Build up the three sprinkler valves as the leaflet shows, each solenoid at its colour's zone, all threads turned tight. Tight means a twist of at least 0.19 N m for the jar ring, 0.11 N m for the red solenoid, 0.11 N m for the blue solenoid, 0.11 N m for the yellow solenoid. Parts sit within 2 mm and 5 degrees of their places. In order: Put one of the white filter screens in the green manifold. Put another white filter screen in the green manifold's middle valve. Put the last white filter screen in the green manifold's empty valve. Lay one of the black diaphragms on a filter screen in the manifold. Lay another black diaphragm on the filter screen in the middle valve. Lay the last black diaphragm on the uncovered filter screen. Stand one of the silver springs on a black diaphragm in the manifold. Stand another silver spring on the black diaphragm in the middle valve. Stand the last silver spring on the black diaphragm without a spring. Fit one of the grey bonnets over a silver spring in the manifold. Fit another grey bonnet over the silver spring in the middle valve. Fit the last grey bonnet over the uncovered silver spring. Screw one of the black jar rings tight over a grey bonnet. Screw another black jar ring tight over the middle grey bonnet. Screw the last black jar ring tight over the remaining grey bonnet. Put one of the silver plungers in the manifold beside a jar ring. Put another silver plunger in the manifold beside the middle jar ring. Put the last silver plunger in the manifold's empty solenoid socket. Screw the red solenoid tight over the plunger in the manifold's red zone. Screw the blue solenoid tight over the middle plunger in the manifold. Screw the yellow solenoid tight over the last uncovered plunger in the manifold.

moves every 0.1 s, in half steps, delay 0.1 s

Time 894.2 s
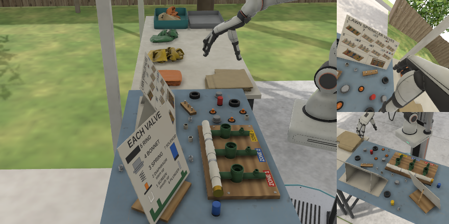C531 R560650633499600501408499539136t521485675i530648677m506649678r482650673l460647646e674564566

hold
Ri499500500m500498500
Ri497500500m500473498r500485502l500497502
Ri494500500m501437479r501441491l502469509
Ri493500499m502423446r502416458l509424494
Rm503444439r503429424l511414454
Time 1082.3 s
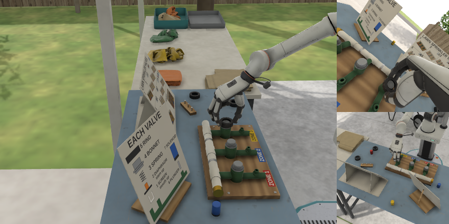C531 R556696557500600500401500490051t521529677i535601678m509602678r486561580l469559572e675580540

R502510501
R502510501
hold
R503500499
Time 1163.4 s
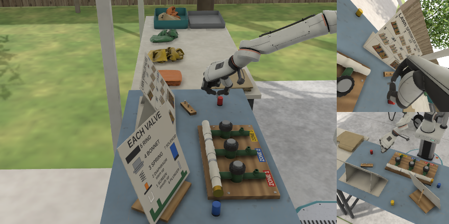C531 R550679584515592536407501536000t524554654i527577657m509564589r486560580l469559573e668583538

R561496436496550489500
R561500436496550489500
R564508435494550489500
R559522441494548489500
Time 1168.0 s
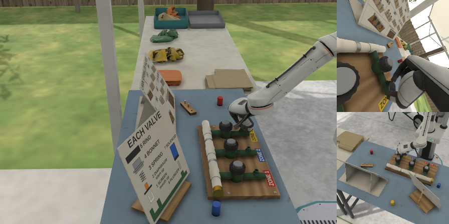C531 R575706558528591530452486587000t525553654i526577656m509564589r485561580l469560572e659588523

Rt500499500i500501500
Rt500498500i500501500
Rt500498500i500501500
Rt500497500i500502500
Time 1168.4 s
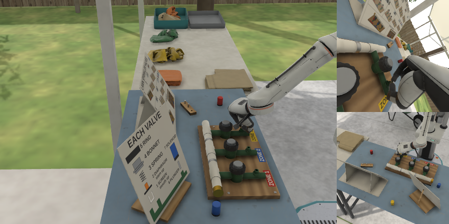C531 R575706558528591530452487587000t525552654i526579657m509564589r485561580l469559572e659588523

Rt500495500i499507499m500499503r500499502l500499502
Ri499506500m500499508r500500505l500500504
Rt500499500m500497511r500498505l501497507
Rm500498510r500498509l502496506
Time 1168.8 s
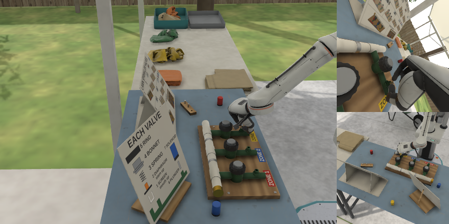C531 R575706558528591530452487587006t525547654i525585656m509563594r485560583l468559575e659588523

Rm500498506l501497506
Rm500500503r500499507l501499505
Rm500501503r500500503l501500503
Rr500500502l501500502
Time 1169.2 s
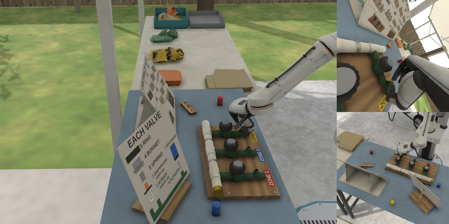C531 R575706558528591530452487587004t525548654i525586657m509560602r486558592l470555583e659588523

Rm499501502r500499501
R502496501t500497500i500502500m499501502r500499501
R504484502
R504468502
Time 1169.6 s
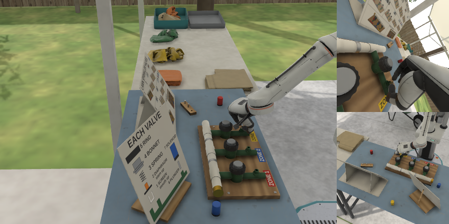C531 R575705558528591530452487587006t525547654i525587657m509562605r486557593l470555584e659588523

R501446503
R497432507500498500500
R488420516500490500500
R479420530500484500500
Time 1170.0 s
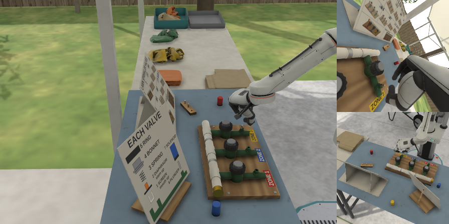C531 R574693559527591530451486586008t525545655i525588657m508562605r486557594l470555584e664585524

R467432546500476500500
R457450559500468500500
R451466567500462500500
R446480572500458500500
